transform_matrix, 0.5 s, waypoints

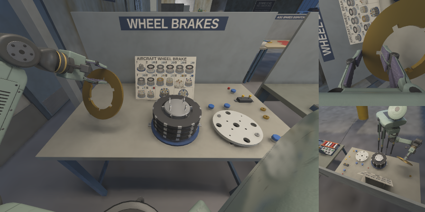R 751 -103 297, 44 -70 -57, -31 48 -82, 51. Base. Head -34 40. Camera 227 -48 507, 63 -43 -64, -56 -83 0
matrix: -0.846 -0.305 0.436 0.751 -0.533 0.480 -0.697 -0.103 0.003 -0.822 -0.569 0.297; gripper: 0.051
base: 0.000 0.000 0.000
head: -0.599 0.699

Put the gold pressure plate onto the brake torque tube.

matrix: -1.000 0.005 -0.009 0.649 0.010 0.574 -0.819 -0.222 0.001 -0.819 -0.574 0.329; gripper: 0.036
head: -0.598 0.699
